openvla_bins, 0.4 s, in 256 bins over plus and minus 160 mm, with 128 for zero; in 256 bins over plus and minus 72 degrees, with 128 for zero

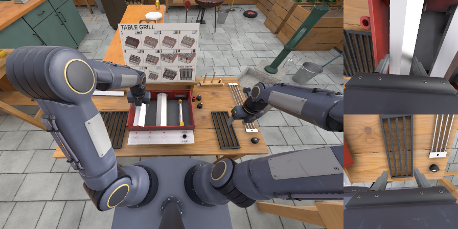R 328 41 611, 0 52 85, 100 -4 3, 68. L -178 -38 703, -11 52 85, 99 4 11, 56. Base. Camera 1504, 0 -53 -85

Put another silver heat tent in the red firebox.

128 128 128 128 128 128 157 130 132 134 128 129 127 106 128 128 128
